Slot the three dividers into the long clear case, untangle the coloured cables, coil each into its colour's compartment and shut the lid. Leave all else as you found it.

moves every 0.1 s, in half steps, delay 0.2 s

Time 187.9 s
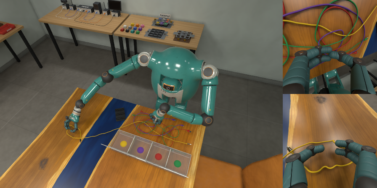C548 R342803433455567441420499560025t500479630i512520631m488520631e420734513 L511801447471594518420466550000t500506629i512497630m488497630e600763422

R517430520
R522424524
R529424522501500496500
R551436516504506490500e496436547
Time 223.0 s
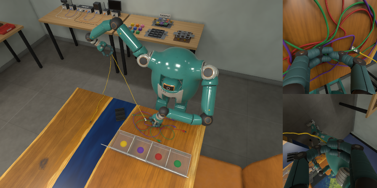C548 R422734585565576503560447560000t500493630i512501631m488502631e447656561 L510812447471594517420466550000t500506628i512499629m488498630e600766424

R488488521
R490490519
hold
R497498503
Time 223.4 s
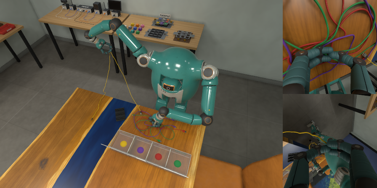C548 R420731590564576503560447561000t500493630i512501631m488502631e445658562 L510812447471594517420466550000t500506628i512499629m488498630e600766424

hold
hold
hold
hold
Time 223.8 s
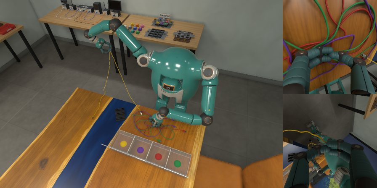C548 R419731590565576503559447561000t500493630i512501631m488502631e445658562 L510812447471594517420466550000t500506628i512499629m488498630e600766424

hold
hold
hold
hold
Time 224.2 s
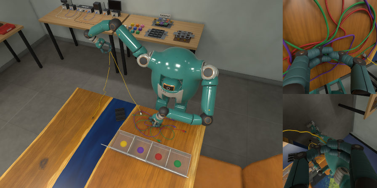C548 R419731590565576503559447561000t500493630i512501631m488502631e445658562 L510812447471594517420466550000t500506628i512499629m488498630e600766424

hold
hold
hold
hold
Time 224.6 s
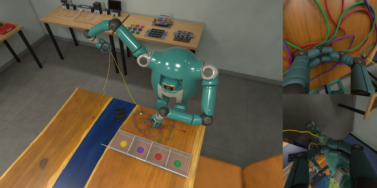C548 R419731590565576503559447560000t500493630i512501631m488502631e445658562 L510812447471594517420466550000t500506628i512499629m488498630e600766424

hold
hold
hold
hold
